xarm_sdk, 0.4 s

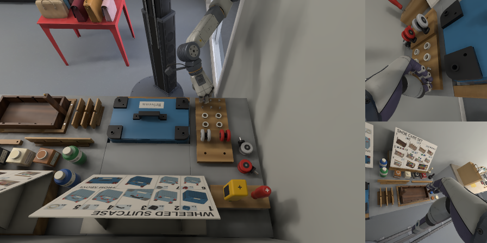R 446 68 466, 0 0 -100, 100 0 0, 96, tips 15 -12 123, 21 106 124, 4 106 125, -13 107 122, -28 104 102. L 166 519 31, -19 9 -98, -44 -90 0, 2, tips 15 -37 124, 24 -52 125, 6 -55 125, -10 -40 64, -21 -39 58. Base. Camera 618 762 723, -38 -30 -87, -63 78 1
right.set_servo_cartesian([446.1, 67.8, 465.6, -180.0, 0.0, 90.0])
right.set_gripper_position(850)
right.move_thumb(14.9, -12.0, 123.1)
right.move_index(21.1, 105.6, 124.2)
right.move_middle(3.9, 106.3, 125.3)
right.move_ring(-12.6, 106.7, 121.6)
right.move_little(-28.2, 104.3, 102.2)
left.set_servo_cartesian([166.4, 518.6, 31.0, 179.9, 12.1, -26.2])
left.set_gripper_position(15)
left.move_thumb(14.7, -36.9, 124.1)
left.move_index(24.2, -52.1, 125.4)
left.move_middle(6.3, -55.0, 125.3)
left.move_ring(-9.7, -40.2, 64.0)
left.move_little(-20.9, -38.9, 57.7)
base.move(0.0, 0.0, 0.0)

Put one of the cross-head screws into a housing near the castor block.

left.set_servo_cartesian([189.5, 510.5, 63.7, 179.9, 10.1, -27.7])
left.set_gripper_position(0)
left.move_thumb(14.8, -38.7, 123.6)
left.move_index(23.9, -51.2, 125.1)
left.move_middle(6.3, -54.0, 124.8)
left.move_ring(-9.8, -40.2, 64.2)
left.move_little(-20.6, -38.9, 57.5)
base.move(0.1, -0.2, 0.0)
